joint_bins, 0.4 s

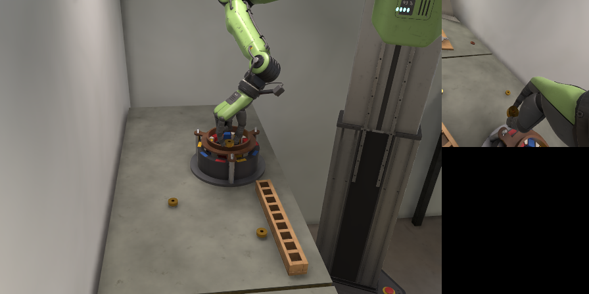R joints -49 68 131 -68 104, 280 -399 165, 2 0 -100, 70 -71 2, 11, tips 17 29 124, 15 65 125, 7 45 63, -10 43 56. Torso joints 910. Base. Camera 1228 -97 725, -82 -28 -50, -34 94 2

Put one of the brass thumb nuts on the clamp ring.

133 107 135 98 132 0 128 128 128 128 128 128 128 128 128 128 128 128 128 128 128 128
